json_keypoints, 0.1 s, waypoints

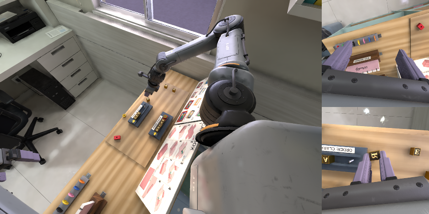R 333 -551 103, 36 -6 -93, -14 -99 1, 21. L 640 -34 330, 0 -6 -100, -74 -67 4, 94. Base. Head -81 60. Camera 170 -66 797, 7 -49 -87, -99 -15 0
{"right": {"points": [289.3, -544.5, 214.2, 335.5, -530.8, 102.4, 329.8, -571.6, 102.6]}, "left": {"points": [640.6, -27.1, 449.8, 598.3, -72.6, 332.4, 682.4, 4.2, 327.7]}, "base": [0.0, 0.0, 0.000], "head": [-1.422, 1.050]}

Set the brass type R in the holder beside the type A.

{"right": {"points": [303.2, -524.4, 213.7, 339.2, -497.9, 101.9, 347.6, -516.3, 102.0]}, "left": {"points": [640.7, -27.1, 449.9, 598.4, -72.6, 332.5, 682.5, 4.2, 327.8]}, "base": [0.2, 0.0, 0.000], "head": [-1.413, 1.048]}
